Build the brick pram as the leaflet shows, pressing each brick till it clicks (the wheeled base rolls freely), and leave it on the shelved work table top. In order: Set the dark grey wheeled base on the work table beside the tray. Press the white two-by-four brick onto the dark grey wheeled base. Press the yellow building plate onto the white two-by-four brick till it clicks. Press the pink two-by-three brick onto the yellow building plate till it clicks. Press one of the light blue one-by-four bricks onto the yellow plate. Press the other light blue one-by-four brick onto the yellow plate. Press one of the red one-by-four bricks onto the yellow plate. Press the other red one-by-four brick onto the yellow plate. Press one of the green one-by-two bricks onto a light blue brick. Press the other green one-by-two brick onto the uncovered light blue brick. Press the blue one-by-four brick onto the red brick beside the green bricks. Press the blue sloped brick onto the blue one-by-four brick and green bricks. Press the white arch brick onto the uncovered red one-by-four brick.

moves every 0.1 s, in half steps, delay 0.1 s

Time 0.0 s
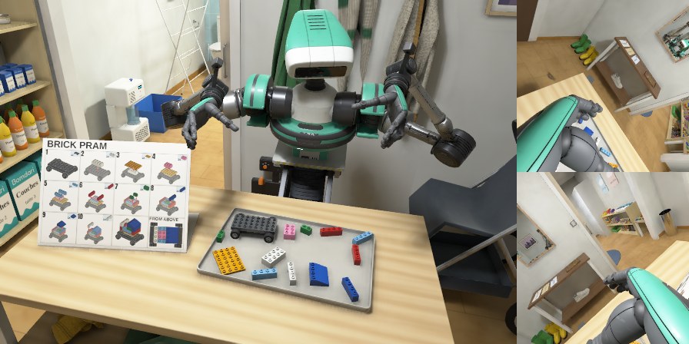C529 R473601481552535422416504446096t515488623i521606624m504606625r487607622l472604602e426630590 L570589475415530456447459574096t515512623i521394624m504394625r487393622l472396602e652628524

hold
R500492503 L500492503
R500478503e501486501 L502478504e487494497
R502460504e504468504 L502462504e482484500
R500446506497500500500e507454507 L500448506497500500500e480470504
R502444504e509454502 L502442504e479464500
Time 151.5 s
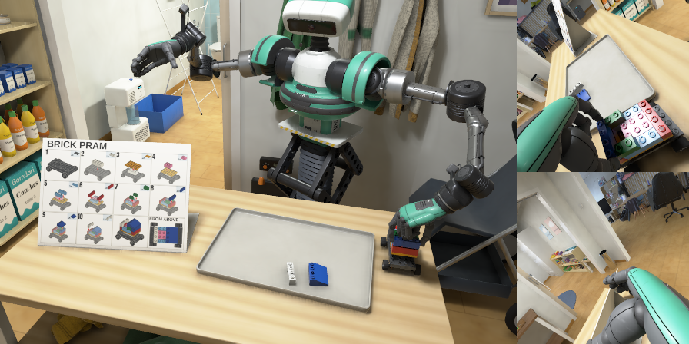C529 R424574540506535406400504495096t515488623i521606624m504606625r487607622l472604602e442604657 L598657447502600501598499481037t515489624i515416625m506455563r490457556l478458551e645587514

L500512500
L500516500t503473495i503526496
L501522501
L501524501t502472495i502528495
L501526501t502470495
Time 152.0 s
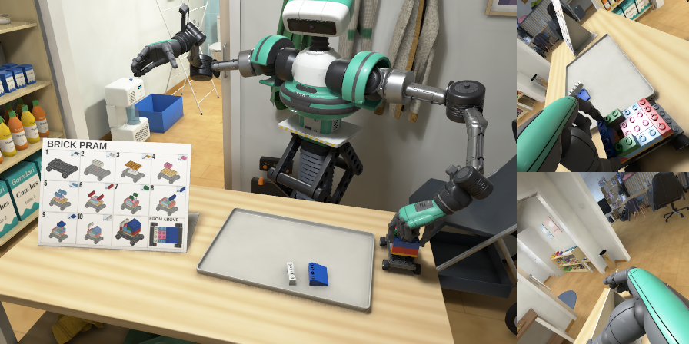C529 R424574540506535406400504495096t515488623i521606624m504606625r487607622l472604602e442604657 L598658447501600500598499481038t516489624i515417625m506455563r490457556l478458551e645588514

L501528501
L501528501t501471495
L500524500
L501516499
L501510499
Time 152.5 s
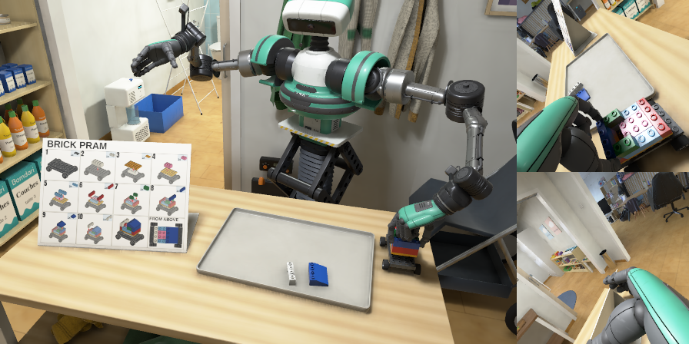C529 R424574540506535406400504495096t515488623i521606624m504606625r487607622l472604602e442604657 L598658447501600500598499481038t515489624i515417625m506455563r490457556l478458551e645588514

Lt502472495i503526496
hold
hold
hold
hold
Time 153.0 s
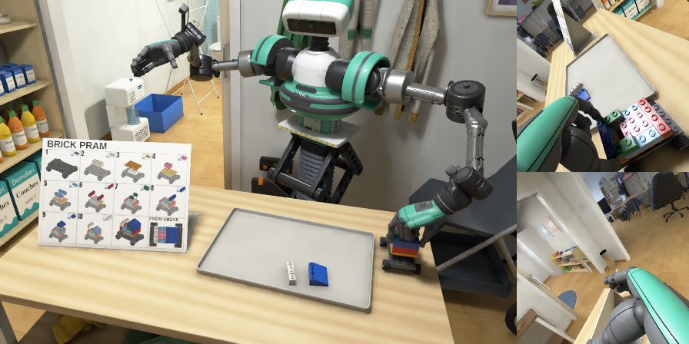C529 R424574540506535406400504495096t515488623i521606624m504606625r487607622l472604602e442604657 L598658447501600501598499481038t516489624i515417625m506455563r490457556l478458551e645588514

Lt500475496i501523497
Lt500476497i501521498
Lt500487500i501511501m500500502r500500501
Lt500500502i501496502m500501505r500501503l500501501
Lt500516501i501482500m500499507r500501503l501501503
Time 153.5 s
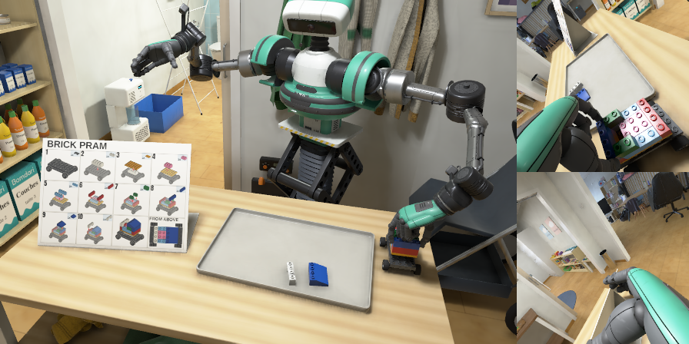C529 R424574540506535406400504495096t515488623i521606624m504606625r487607622l472604602e442604657 L598658447501600501598499481039t515490624i515416626m506455564r490457556l478458551e645588514

Lt500521498i500479497m500500506r500501505l500501505
Lt500518497m500500506r500501504l501502505
Li500495498m500501504l500501503
Lm500501503r500500502l500500502
Lr500500502l500500502
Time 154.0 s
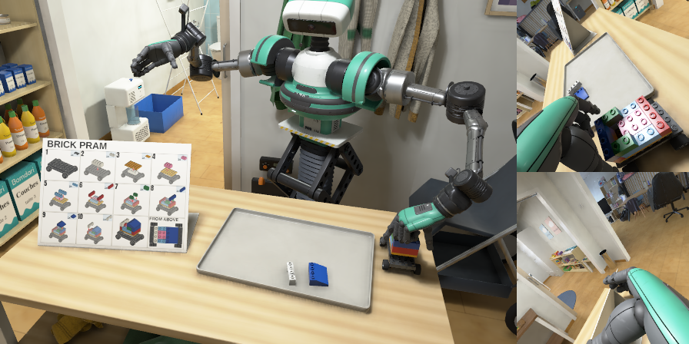C529 R424574540506535406400504495096t515488623i521606624m504606625r487607622l472604602e442604657 L598660447502600501598499481071t515512623i515395624m507456573r490459562l478461557e645588514

hold
L500498500t500497501i500510502r500501503l501500502
L500490500t500492501i500511502
L500480500t500489501i500509501
L500462500t500494500i500505500
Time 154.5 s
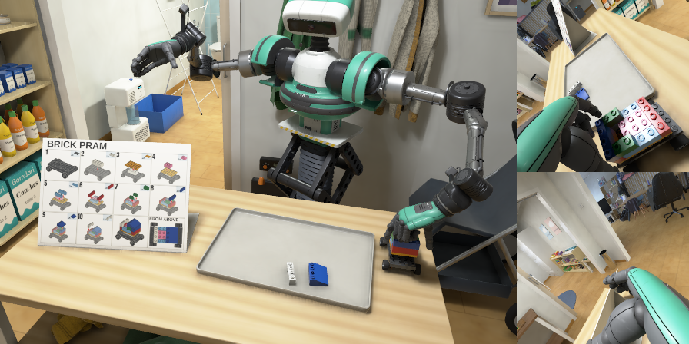C529 R424574540506535406400504495096t515488623i521606624m504606625r487607622l472604602e442604657 L598658447502600501598499481060t515506624i515405625m507457574r490460566l479461559e645588514

L500448500t500496500
L499432501500498500500t500496501i500504501
L494428500500494500500t500489501i500511501m500500498r500500498l500500498
L480446498500482500500t500498500i500499500m499500500r499500500l500501500
L466474494500470500500l500500501
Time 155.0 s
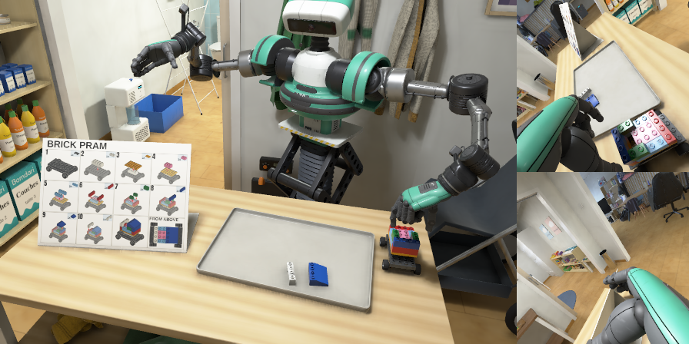C529 R424574540506535406400504495096t515488623i521606624m504606625r487607622l472604602e442604657 L596643447502600501599498487044t515494625i515414626m506457573r490460565l479461559e647582516

L457498494501464501500t500504499m500500501r500500501l500500501
L456510493501462501500
L456516493500460500500
L456516493499462501500
L457516494499462501500
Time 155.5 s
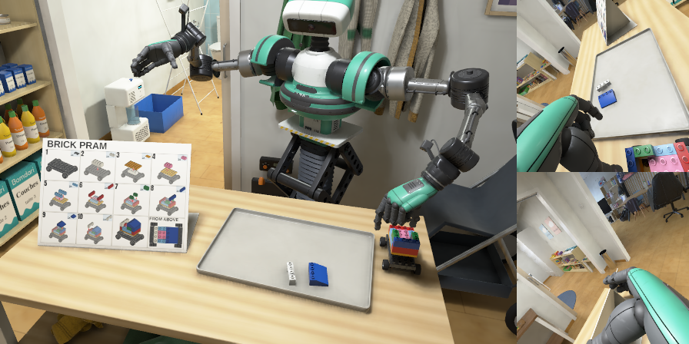C529 R424574540506535406400504495096t515488623i521606624m504606625r487607622l472604602e442604657 L585645445501600502598499520051t515498624i515408626m506457574r490460566l479461560e647579517

L458516493499462499500e494486498
L458518493499462499500
L457518494500462500500
L456516493499460501500
L456514493499460501500
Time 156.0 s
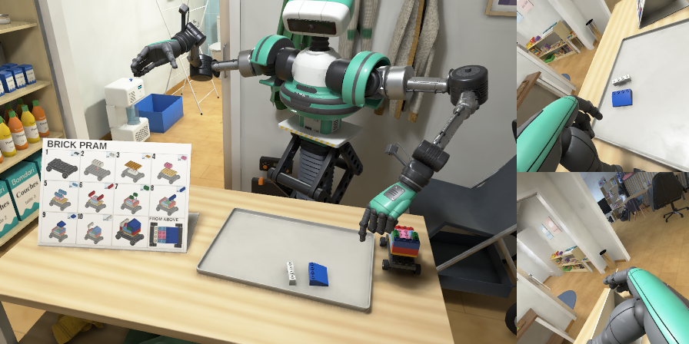C529 R424574540506535406400504495096t515488623i521606624m504606625r487607622l472604602e442604657 L574649443501600501585498552051t515498624i515408626m506457574r490460566l479461560e645577516

L457516494499462501500
L456516496500462500500e482508481
L454516494500462500500e483522480
L460516491499460501500e482526478
L462514488499458501500e464490474
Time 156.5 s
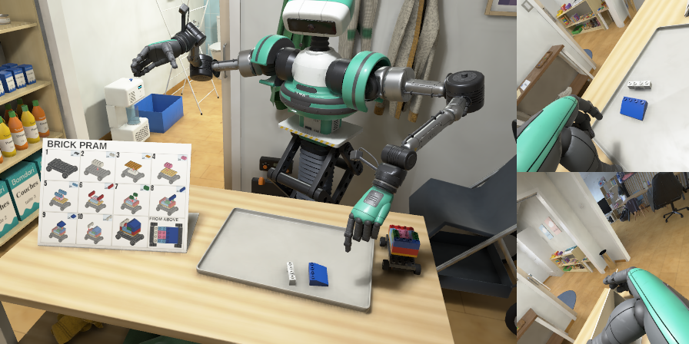C529 R424574540506535406400504495096t515488623i521606624m504606625r487607622l472604602e442604657 L563653442501600502566498575051t515498624i515408626m506457574r490460566l479461560e642580512

L461516490499460501500e443454468
L454518494500462500500e431450466
L454516494500460500500
L456516493500460500500
L458518493499460501500
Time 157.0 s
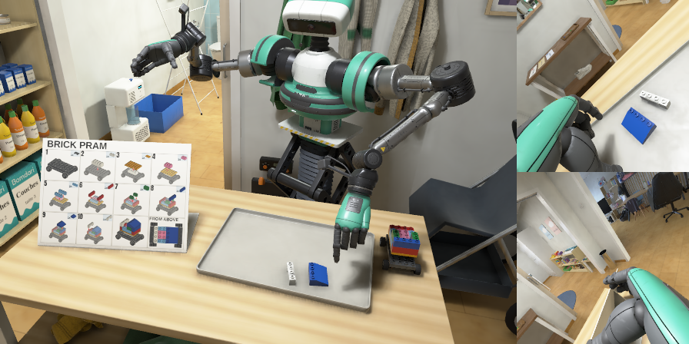C529 R424574540506535406400504495096t515488623i521606624m504606625r487607622l472604602e442604657 L552657439500600501536499593051t515498624i515408626m506457574r490460566l479461560e628572504

L458522493499462501500e418482475
L460526494500464500500e419488479
L470536498500474500500e432500483
L484544500500486500500
L496536499499494501500
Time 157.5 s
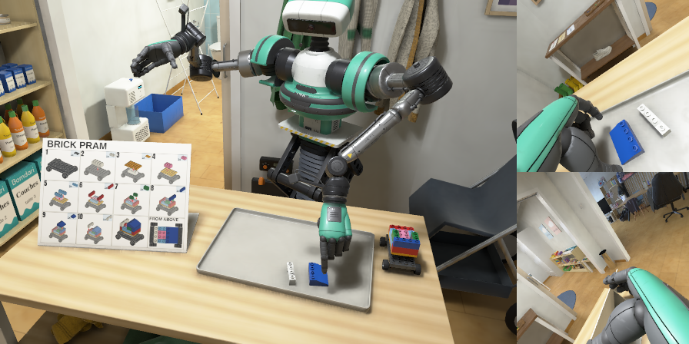C529 R424574540506535406400504495096t515488623i521606624m504606625r487607622l472604602e442604657 L542666438500600500508500600051t515498624i515408626m506457574r490460566l479461560e606569497

L501522499
L501510499
hold
hold
hold
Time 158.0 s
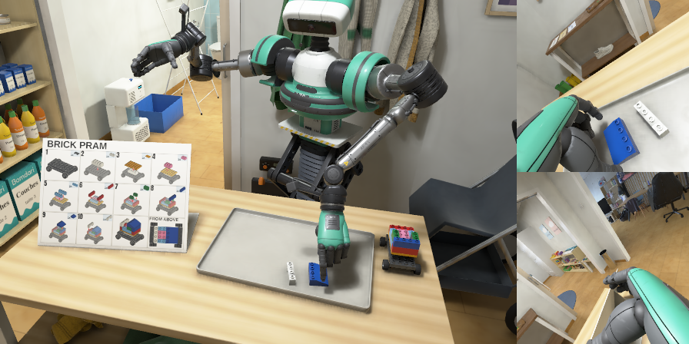C529 R424574540506535406400504495096t515488623i521606624m504606625r487607622l472604602e442604657 L542669437499600500507500600051t515498624i515408626m506457574r490460566l479461560e605571497

L500506500
L497516500
L496526499
L496532499500502500500
L497530500
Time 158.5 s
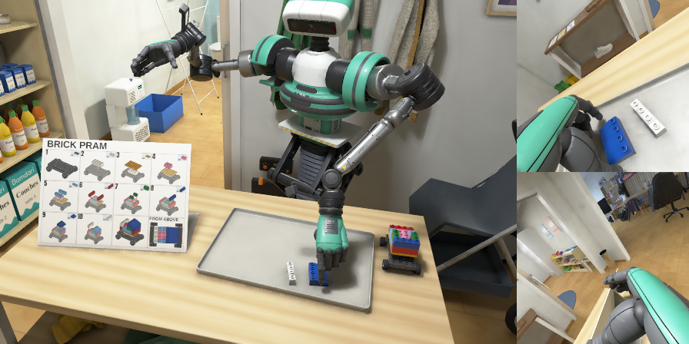C529 R424574540506535406400504495096t515488623i521606624m504606625r487607622l472604602e442604657 L541674437499600500507500600051t515498624i515408626m506457574r490460566l479461560e602573496

L499522501
L500510500
hold
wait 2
Lt500496497i500505495
Lt501490491i500510487
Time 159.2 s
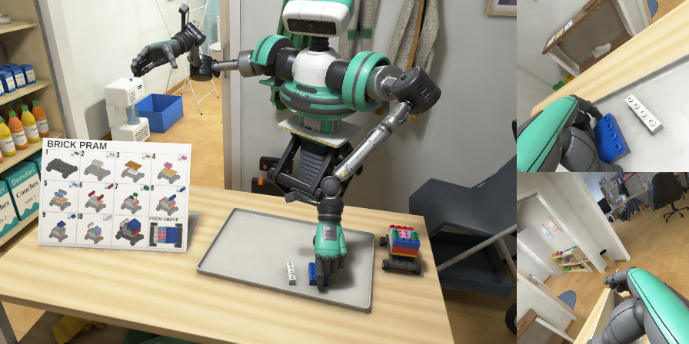C529 R424574540506535406400504495096t515488623i521606624m504606625r487607622l472604602e442604657 L541677437499600500508500600051t515498624i515408626m506457574r490460566l479461560e601575495

Lt501487483i501512483
L500500500t501491487i501508490
Lt499496501i501503506m500500499r500500499
Lt498498508i501509508m500500497r500500497l500500497
Lt498493507i501513504l501500497
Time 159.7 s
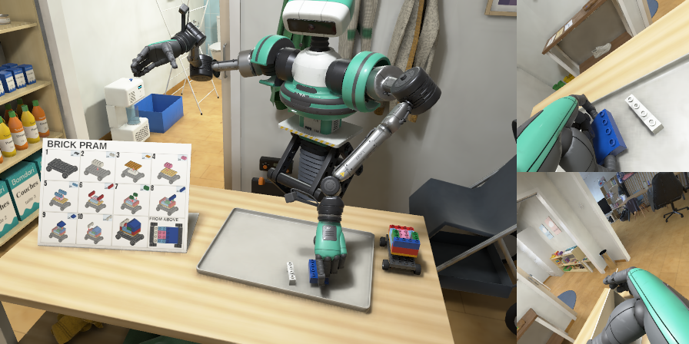C529 R424574540506535406400504495096t515488623i521606624m504606625r487607622l472604602e442604657 L541677437499600500508500600038t516489614i515414616m506457574r490460566l479461559e601575495

Li501513500m500500497r500500497
Lt501488497i501511496m500500497r500500497l501499497
Lt502487496m500500497r500500497
Lm500500497r500500497l500500498
Li501511498m500500497r500500497l500500498
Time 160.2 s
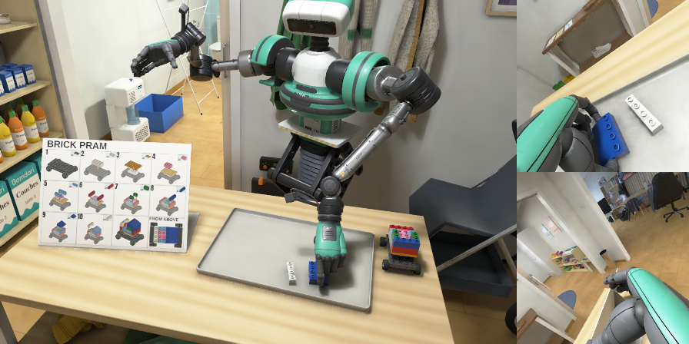C529 R424574540506535406400504495096t515488623i521606624m504606625r487607622l472604602e442604657 L541677437499600500508500600038t516489617i515416617m506457569r490460560l479460555e601575495

L500496500t500491499m500500497l500500498
L500488500
L504474501500502500500t500489499m500500497r500499498l500499498
L509458502500506500500
L519452506500516500500
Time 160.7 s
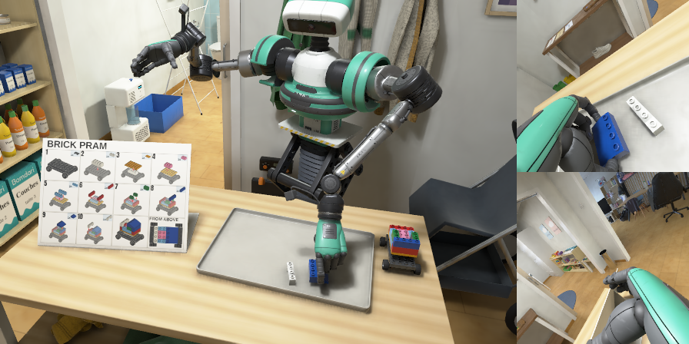C529 R424574540506535406400504495096t515488623i521606624m504606625r487607622l472604602e442604657 L541675437499600500508500600038t515490617i516417617m506456565r491460558l479460552e602574495

L535458509500528500500m500498499r499498499l500499499
L546466511500536500500
L549472511500540500500
L547474510500540500500
L546476511500540500500e568502531
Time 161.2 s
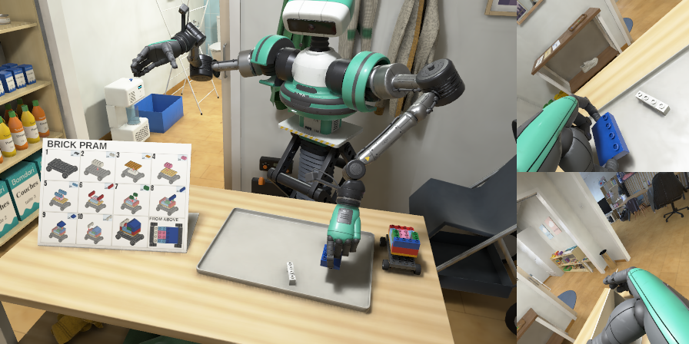C529 R424574540506535406400504495096t515488623i521606624m504606625r487607622l472604602e442604657 L552664440500600500536500593039t515490617i516417617m506455563r490458556l478458551e624571502

L545476513500540500500e560500532
L546474511500540500500
L546474511500540500500
L547474510499540499500
L547474510499540499500
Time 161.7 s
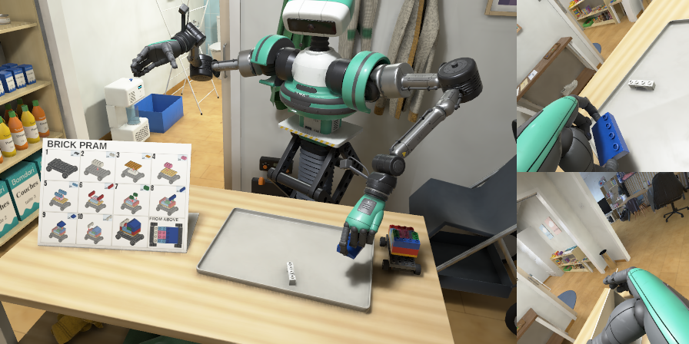C529 R424574540506535406400504495096t515488623i521606624m504606625r487607622l472604602e442604657 L562658442499600500563501578039t515490616i516417617m506455563r490458556l478458551e636571509

L546474511501542499500
L546474511501542499500
L547474510500542500500
L547472510500542500500t502489499r500499500
L547472510500542500500
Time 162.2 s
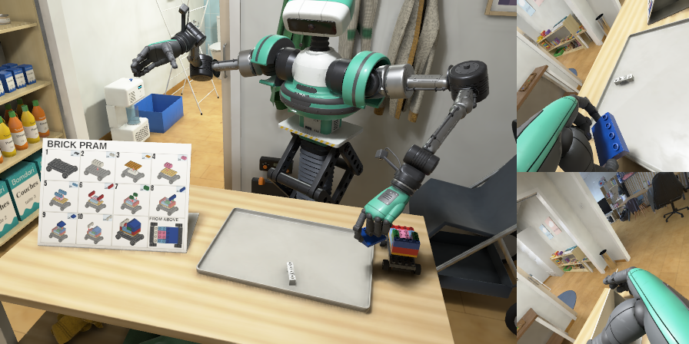C529 R424574540506535406400504495096t515488623i521606624m504606625r487607622l472604602e442604657 L576651445499600500588501548039t515490616i516417617m506455563r490458556l478458550e647575518

L547474510499540499500
L549474511499540499500
L549474511501540499500
L547474510501540499500
L547478510500540500500
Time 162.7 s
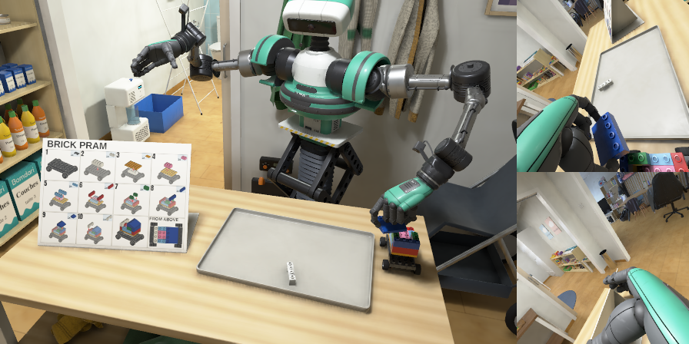C529 R424574540506535406400504495096t515488623i521606624m504606625r487607622l472604602e442604657 L588645448499600500599501514039t516490616i515417617m506455563r490457556l478458550e649576520

L549480508500540500500
L543492509501536499500
L535516509501530499500
L522536506500518500500
L510544501500508500500
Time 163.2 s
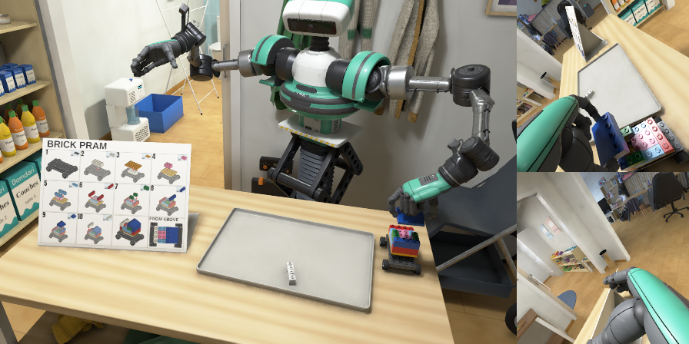C529 R424574540506535406400504495096t515488623i521606624m504606625r487607622l472604602e442604657 L599644451499600500599501483039t516490616i515417617m506455563r490457556l478458550e649579519

L503540500
L500532500500500497500
L500518500
hold
hold
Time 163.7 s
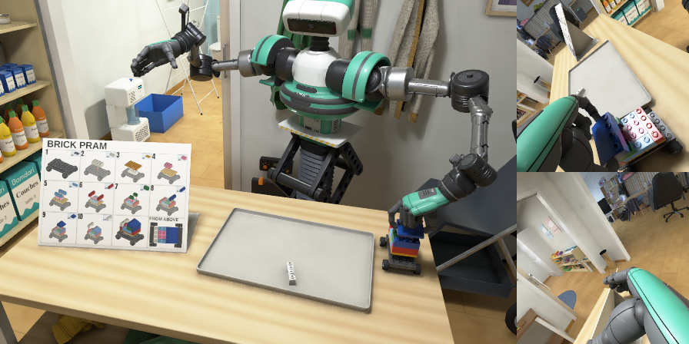C529 R424574540506535406400504495096t515488623i521606624m504606625r487607622l472604602e442604657 L599652451500600500598500481039t516490616i515417617m506455563r490457556l478458550e648581518

hold
L500500500
hold
L497502500
L496504502
L494506500
L496508499
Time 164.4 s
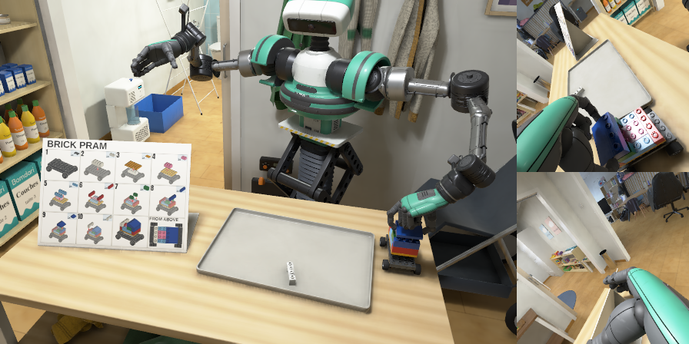C529 R424574540506535406400504495096t515488623i521606624m504606625r487607622l472604602e442604657 L599653451500600500598500481039t516490616i515417617m506455563r490457556l478458550e648581518

L496508499
L499508499
L500506500
L501506501
hold
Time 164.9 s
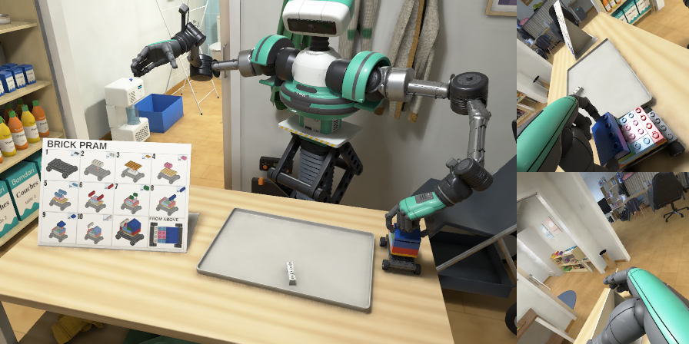C529 R424574540506535406400504495096t515488623i521606624m504606625r487607622l472604602e442604657 L598655451500600500598500481039t516490616i516417616m506455563r490457556l478458550e648582517

L500504500
L500504500
hold
hold
L500510500t501485499i501513497l500500501
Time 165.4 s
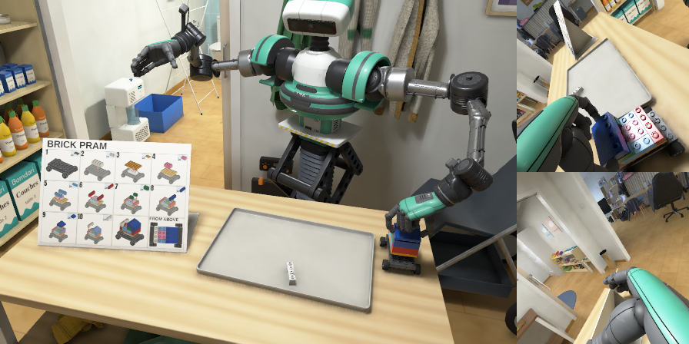C529 R424574540506535406400504495096t515488623i521606624m504606625r487607622l472604602e442604657 L598655451500600500598500481039t516491616i516417616m506455563r490457556l478458550e648582517

L500516500t501476497i502522495m500501501r500500501
L501520501t502472495i503525493
L501524501t502472494i503525493r500500499
L501528501r500500499
L500532500m500499499
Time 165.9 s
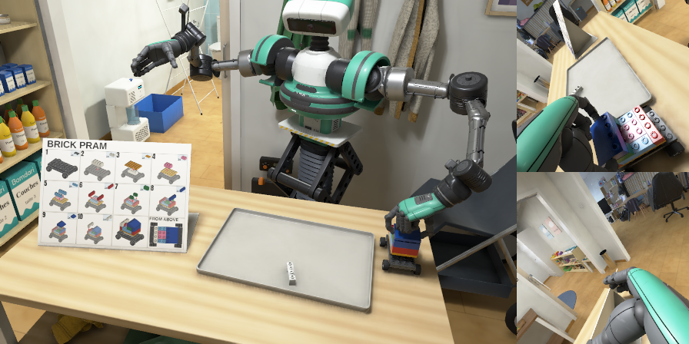C529 R424574540506535406400504495096t515488623i521606624m504606625r487607622l472604602e442604657 L598656451500600499598500481038t515490615i515418615m506456563r490457556l478458551e648583517

L500536500
L500536500
L501536501503502500500
hold
L503526500
